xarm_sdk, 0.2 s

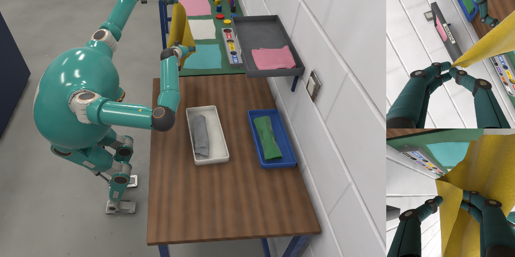R 488 129 238, 31 87 -39, -95 27 -17, 29, tips 0 -23 146, 12 23 146, -12 23 147. L 453 177 449, 89 -34 -31, -11 50 -86, 0, tips 0 6 144, 12 -7 146, -12 -4 145. Base. Camera 451 -1133 1045, 4 68 -74, 100 -6 -1
right.set_servo_cartesian([488.0, 129.3, 237.6, -156.0, 64.9, -83.8])
right.set_gripper_position(195)
right.move_thumb(0.0, -23.4, 145.6)
right.move_index(11.5, 22.5, 146.5)
right.move_middle(-11.5, 22.8, 146.5)
left.set_servo_cartesian([452.7, 176.5, 449.4, -109.6, 24.2, -119.0])
left.set_gripper_position(0)
left.move_thumb(0.0, 5.6, 143.6)
left.move_index(11.5, -7.1, 146.0)
left.move_middle(-11.5, -4.1, 144.8)
base.move(0.0, 0.0, 0.0)

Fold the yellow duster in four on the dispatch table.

right.set_servo_cartesian([485.2, 130.3, 236.5, -156.0, 64.9, -83.8])
right.set_gripper_position(155)
right.move_thumb(0.0, -19.8, 145.1)
right.move_index(11.5, 19.6, 146.5)
right.move_middle(-11.5, 19.8, 146.5)
left.set_servo_cartesian([452.7, 176.6, 449.4, -109.6, 24.2, -119.0])
left.move_thumb(0.0, 2.5, 142.5)
left.move_index(11.5, -2.7, 144.4)
left.move_middle(-11.5, -2.2, 144.0)
base.move(0.2, -0.1, 0.0)
